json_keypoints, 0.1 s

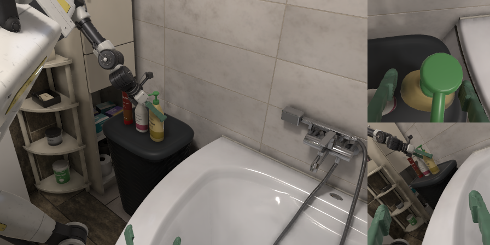R 431 -80 162, -1 100 -7, 93 -2 -38, 124. L 443 607 160, 55 26 -79, 43 -90 0, 99. Camera 451 -680 892, 8 85 -52, 100 -7 3
{"right": {"points": [431.5, -199.6, 170.8, 364.2, -78.3, 189.4, 497.6, -81.4, 135.4]}, "left": {"points": [376.5, 575.6, 254.8, 468.1, 553.6, 159.7, 417.5, 661.0, 160.3]}}

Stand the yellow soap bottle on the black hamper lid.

{"right": {"points": [431.4, -199.7, 170.9, 364.1, -78.5, 189.5, 497.6, -81.6, 135.6]}, "left": {"points": [376.9, 576.0, 286.6, 468.9, 554.0, 191.9, 418.4, 661.4, 192.3]}}
